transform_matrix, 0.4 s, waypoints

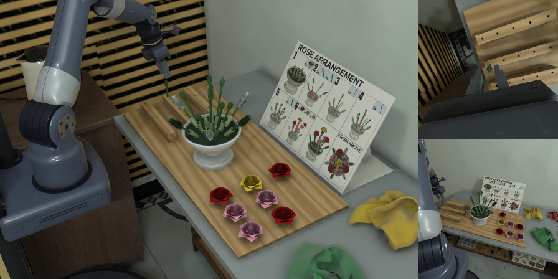R 514 307 963, 21 0 -98, 0 -100 0, 29. Base. Camera -77 -1223 1841, 35 73 -58, 88 -47 -6
matrix: 0.977 0.002 0.212 0.514 0.003 -1.000 -0.001 0.307 0.212 0.002 -0.977 0.963; gripper: 0.029
base: 0.000 0.000 0.000

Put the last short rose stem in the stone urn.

matrix: 0.977 0.003 0.213 0.515 0.003 -1.000 0.000 0.307 0.213 0.001 -0.977 0.920
